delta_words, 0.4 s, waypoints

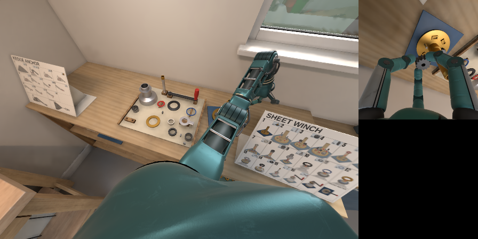R 360 489 438, -15 99 4, -97 -16 16, 27, tips 0 -15 152, 22 13 153, -22 13 153. Base. Camera 640, 0 83 56, 100 0 0

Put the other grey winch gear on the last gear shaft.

R left 26 down 57 away 2 tipnear 1 ccw 2 tipleft 1 close 15t500501500i491495496m509495496 B500500500
